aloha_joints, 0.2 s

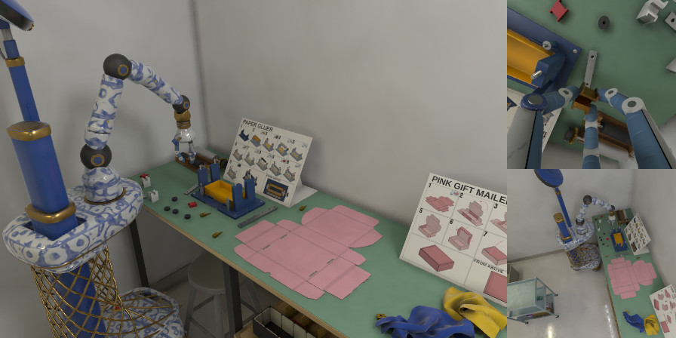R joints 33 18 19 118 -7 46 -84, 432 -113 155, 0 1 -100, 28 96 1, 24, tips 0 -28 148, 14 8 149, -14 8 149. Torso joints 518. Base. Camera -868 -1330 915, 75 50 -43, 53 -84 -6
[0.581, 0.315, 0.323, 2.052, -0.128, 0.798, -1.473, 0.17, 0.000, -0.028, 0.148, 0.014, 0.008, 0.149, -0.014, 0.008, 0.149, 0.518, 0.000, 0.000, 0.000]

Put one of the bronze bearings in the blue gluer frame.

[0.651, 0.360, 0.303, 1.907, -0.126, 0.898, -1.595, 0.07, 0.000, -0.022, 0.146, 0.013, 0.004, 0.148, -0.013, 0.004, 0.148, 0.518, 0.000, 0.000, 0.000]
